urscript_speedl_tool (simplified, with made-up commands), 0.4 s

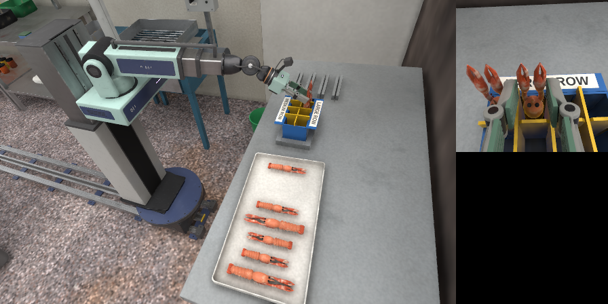R 190 649 842, 82 47 -33, -37 0 -93, 30. Base. Camera 799, -11 73 67, 99 15 0

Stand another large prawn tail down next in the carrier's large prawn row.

speedl(in_tool([-0.001, 0.002, -0.044, 0.00, 0.00, 0.00]), a=5)
rq_move(176)
set_base([0.000, 0.000, 0.000])
